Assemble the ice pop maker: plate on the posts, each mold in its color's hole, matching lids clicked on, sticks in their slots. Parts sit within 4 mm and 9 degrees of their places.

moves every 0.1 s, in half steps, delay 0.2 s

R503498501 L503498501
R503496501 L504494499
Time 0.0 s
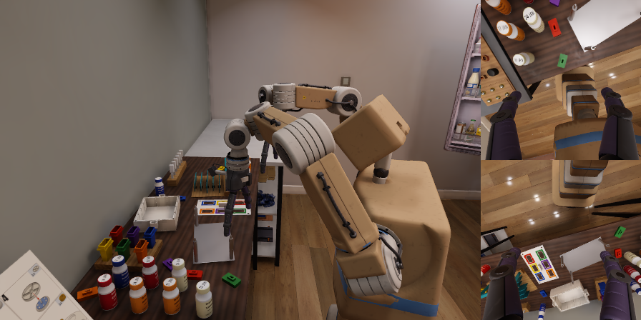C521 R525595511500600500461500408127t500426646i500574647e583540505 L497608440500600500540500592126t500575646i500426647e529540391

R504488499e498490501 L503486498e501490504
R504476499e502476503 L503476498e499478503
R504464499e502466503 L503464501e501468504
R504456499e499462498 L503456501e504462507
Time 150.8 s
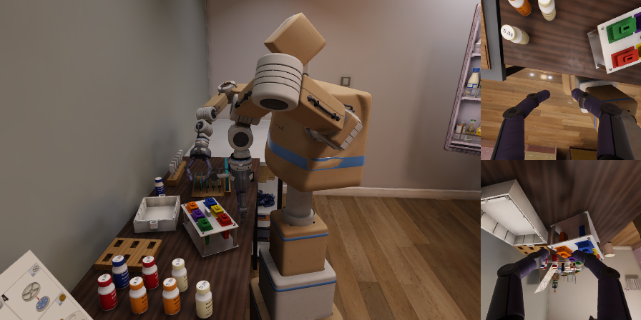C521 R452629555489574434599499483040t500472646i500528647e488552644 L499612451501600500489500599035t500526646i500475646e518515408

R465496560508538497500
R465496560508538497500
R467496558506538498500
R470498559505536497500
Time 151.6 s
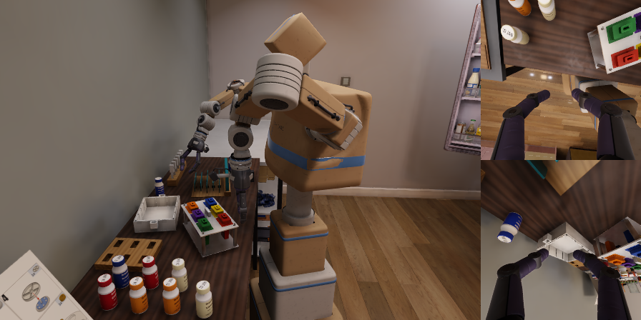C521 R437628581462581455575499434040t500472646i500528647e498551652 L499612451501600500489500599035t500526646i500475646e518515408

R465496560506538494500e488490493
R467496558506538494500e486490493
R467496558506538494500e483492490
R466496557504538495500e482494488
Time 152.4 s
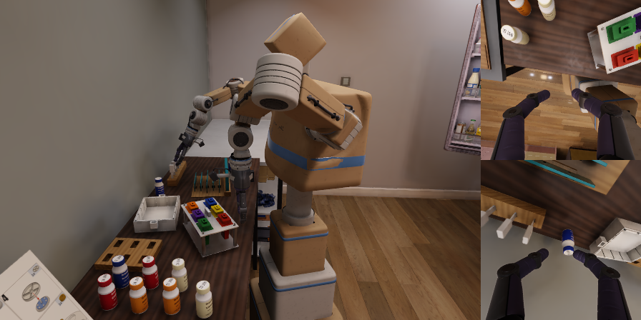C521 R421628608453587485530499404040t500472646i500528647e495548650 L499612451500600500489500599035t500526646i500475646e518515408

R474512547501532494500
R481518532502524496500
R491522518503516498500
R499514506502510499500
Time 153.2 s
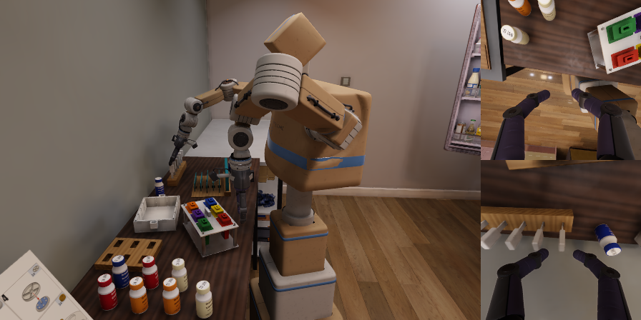C521 R412634622457590501497500400040t500472646i500528647e488549644 L499612451501600500489500599035t500526646i500475646e518515408

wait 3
R502498496t500504500i500495500
hold
R501500497t500504500i500495500
R501502497t500504500i500495500
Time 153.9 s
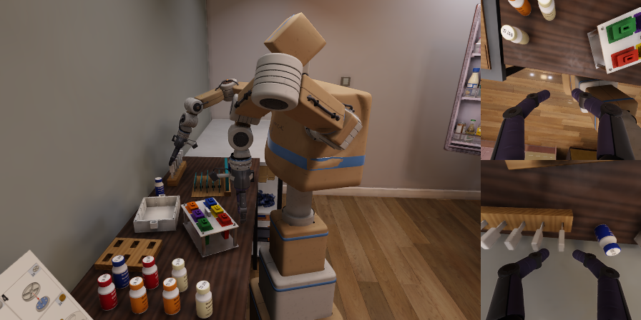C521 R412635622456590501497500400035t500474646i500526647e488550644 L499612451501600500489500599035t500526646i500475646e518515408

Rt500504500i500495500
R502502496t500504500i500495500
R503508498t500504500i500495500
R502514499t500504500i500495500
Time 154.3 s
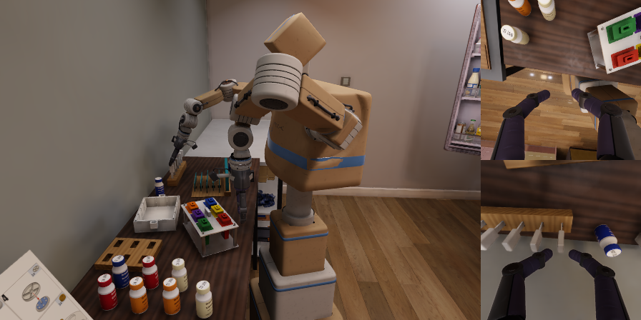C521 R412635622456590501497500400024t500479646i500520647e488550644 L499612451501600500489500599035t500526646i500475646e518515408

R502514499t500504500i500495500
R503512498t500504500i500495500
Rt500504500i500495500
Rt500504500i500495500
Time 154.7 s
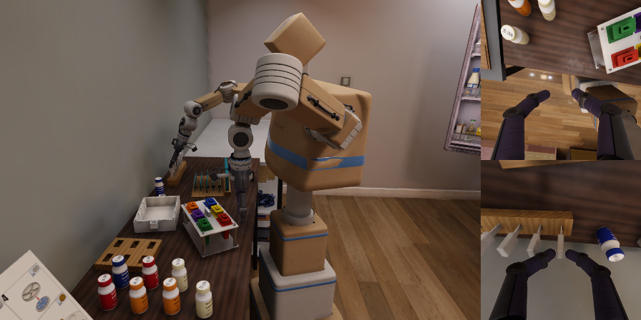C521 R412639622457590501497500400014t500484646i500514647e487551643 L499612451501600500489500599035t500526646i500475646e518515408

Rt500499500i500499500
R502492499t500504498i500492496
R502466499t500509496i500485493
R502436499500498500500t500513494i500482491
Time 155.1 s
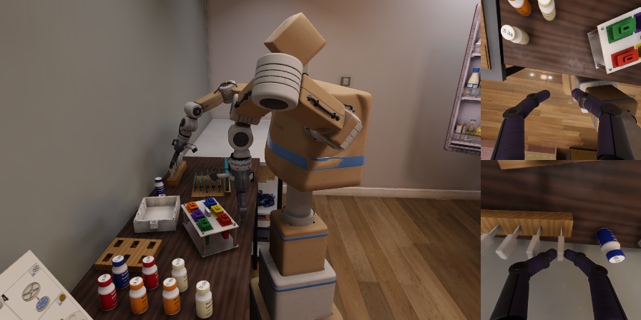C521 R412640622456590501497500400010t500486646i500511647e487552643 L499612451500600500489500599035t500526646i500475646e518515408

R505414497500490500500
R506404491500478500500t500512495
R511400481502468499500
R514404467502464499500e509462503
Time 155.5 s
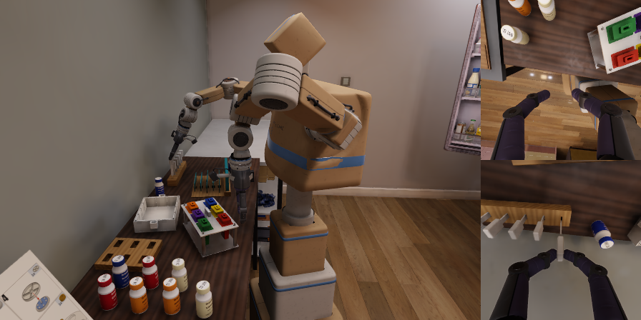C521 R412626621456590499502500400006t500487645i500510646e489548645 L499612451501600500489500599035t500526646i500475646e518515408

R522412447500462500500e503462498
R528428428500462500500
R536448413500462500500
R538470407500462500500
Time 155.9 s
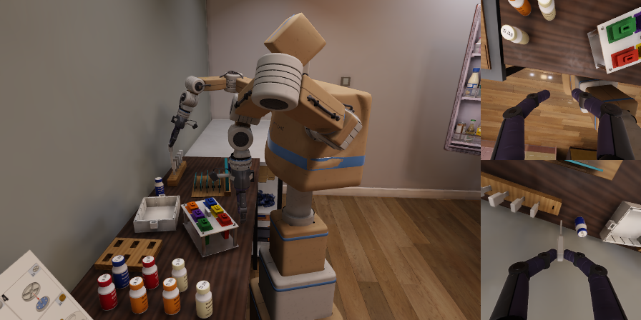C521 R415607613458590488528500404006t500487645i500510646e492540647 L499612451501600500489500599035t500526646i500475646e518515408

R541484400500460500500
R541492400500460500500
R541498403500462500500
R541498403500462500500e472486469
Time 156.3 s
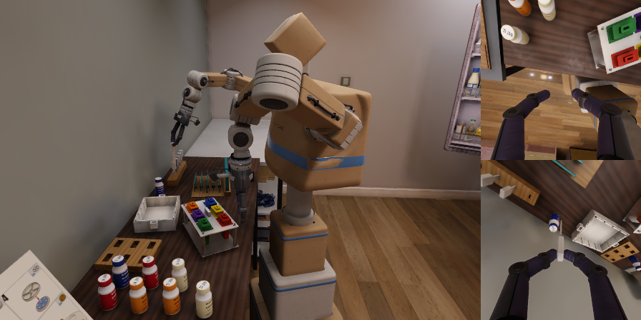C521 R424602593462590477554501416006t500487645i500510646e490537645 L499612451501600500489500599035t500526646i500475646e518515408

R541498400500462500500
R541496400500462500500
R541496400499460498500
R542498402499460498500
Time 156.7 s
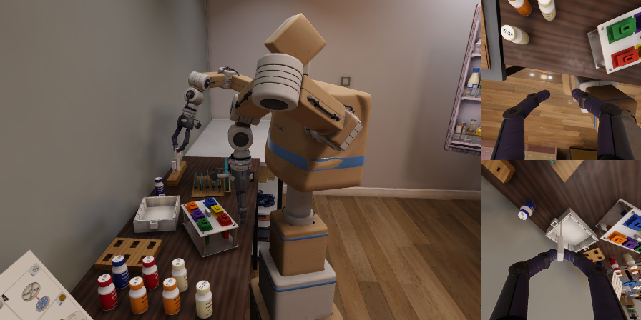C521 R432602572469590469575502433006t500487645i500510646e485535639 L499612451500600500489500599035t500526646i500475646e518515408

R541498400500462500500
R541498400498462501500e463488438
R541498403498462501500
R541498403498462501500
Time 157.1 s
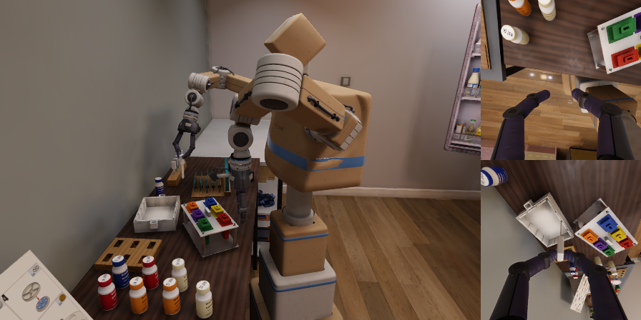C521 R440602551480590462590502457006t500487645i500510646e477533629 L499612451500600500489500599035t500526646i500475646e518515408

R539498401500462500500
R539496404500462500500
R541496403498462501500
R541498400498460501500
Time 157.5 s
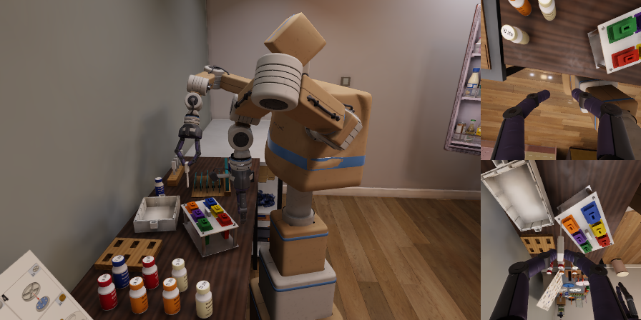C521 R449603530491590458599502484006t500487645i500510646e470531614 L499612451501600500489500599035t500526646i500475646e518515408

R541500403498462501500e489494409
R539500404498464501500
R538502407498464501500
R537506412498464501500
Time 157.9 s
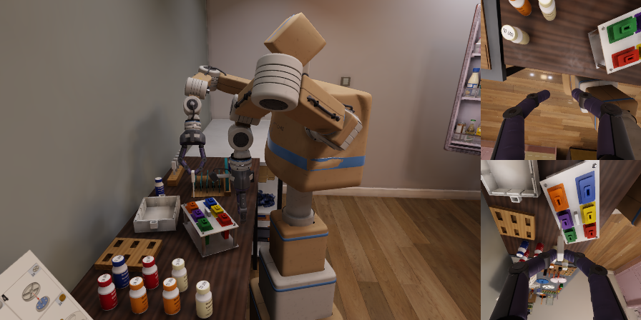C521 R458603509503590457599503512006t500487645i500510646e466530595 L499612451500600500489500599035t500526646i500475646e518515408

R533514427500470500500
R526520442500476500500
R515526466498482501500
R509528482498488501500
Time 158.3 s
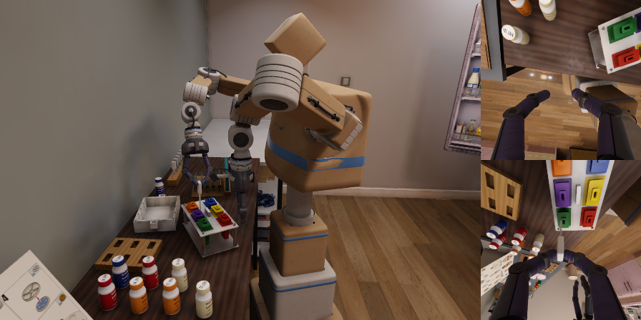C521 R465606491514590459593502536006t500487645i500510646e468531575 L499612450500600500489500599035t500526646i500475646e518515408

R505518497498494501500
hold
hold
hold
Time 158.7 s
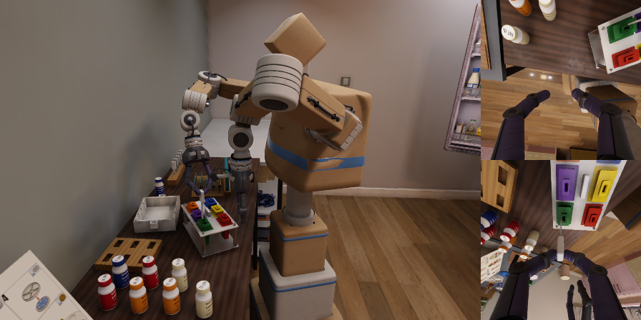C521 R466611487517590460590503543006t500487645i500510646e469534568 L499612450500600500489500599035t500526646i500475646e518515408

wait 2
R501498504
R500498507
hold
R503498505
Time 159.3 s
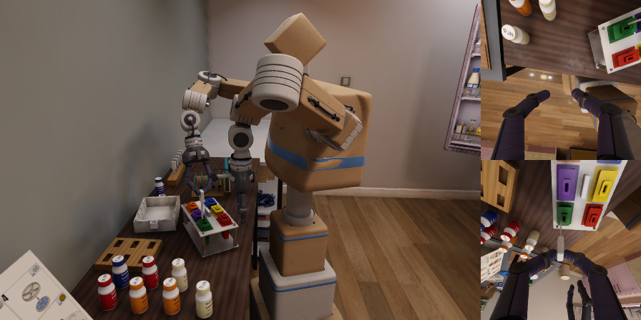C521 R466611487516590459590503543006t500487645i500510646e468534569 L499612450500600500489500599035t500526646i500475646e518515408

hold
hold
R505500504501500497500
R507504507501498494500
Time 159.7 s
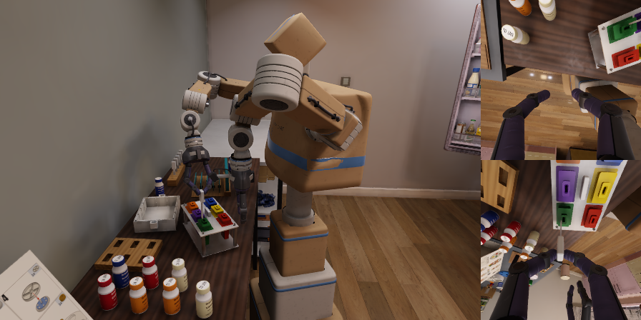C521 R466611487516590459590503543006t500487645i500510646e468534569 L499612450500600500489500599035t500526646i500475646e518515408

R506504506501498494500
R505506504
R504510502
R502516503
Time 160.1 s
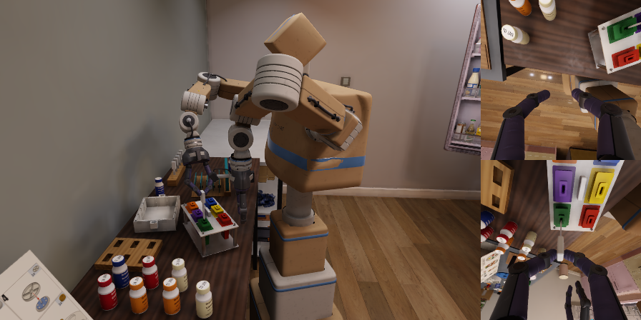C521 R467612488520590460590500544006t500487645i500510646e468535569 L499612450500600500489500599035t500526646i500475646e518515408

R502530503
R502544503
R502552503
R502550503
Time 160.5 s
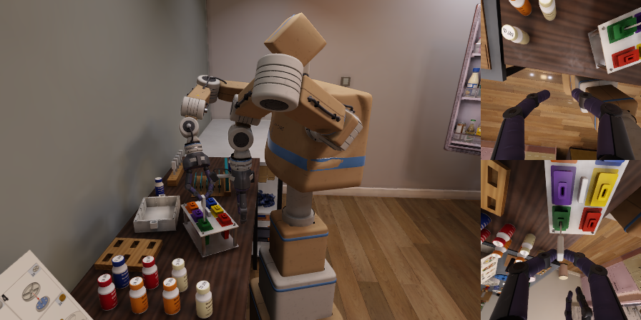C521 R467618488520590460590500544006t500487645i500510646e468538568 L499612450500600500489500599035t500526646i500475646e518515408

R501540504
R502526503
R504514502
R502506503
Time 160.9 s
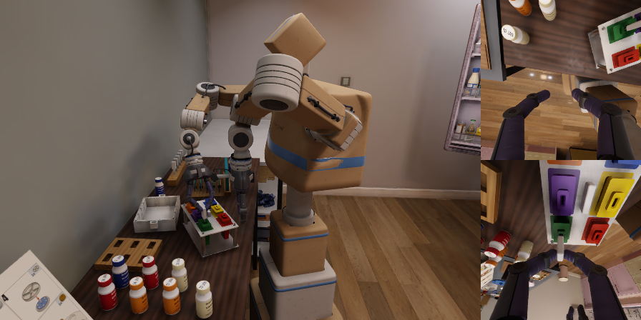C521 R467627488520590460590500544006t500487645i500510646e467545567 L499612450500600500489500599035t500526646i500475646e518515408

hold
hold
hold
Rt500506498i500491497
Rt500501500i500499500
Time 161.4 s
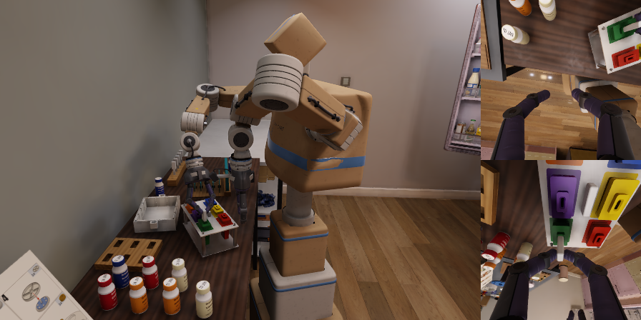C521 R467629488520590460590500544006t500487645i500510646e467547567 L499612450500600500489500599035t500526646i500475646e518515408

R502496503t500498500i500502500
R502492503t500496500i500504500
R502474503500502500500t500492500i500509500
R500454507500506500500t500493500i500509500
R496454522501510502500t500497500i500506500
R489468541501516502500
